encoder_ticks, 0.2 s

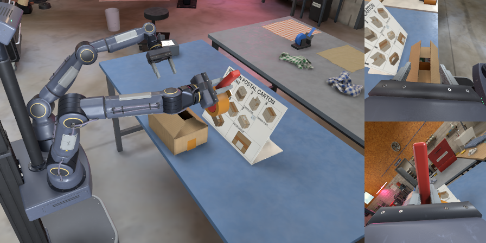R joints 29 11 9 69 64 22 -46, 635 -461 466, 100 1 -1, 0 -79 -62, 22. L joints -19 52 -13 31 40 91 -76, 619 -26 296, 0 -77 -64, -100 0 0, 75. Torso joints 406. Base. Camera -16 -1264 1083, 40 68 -61, 87 -50 1
2374,2179,2152,2837,2773,2302,1525,22,1836,2643,1898,2398,2502,3079,1182,75,406,0,0,2048

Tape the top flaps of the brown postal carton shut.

2331,2182,2119,2780,2663,2318,1653,0,1836,2649,1895,2373,2506,3095,1194,75,380,0,0,2048
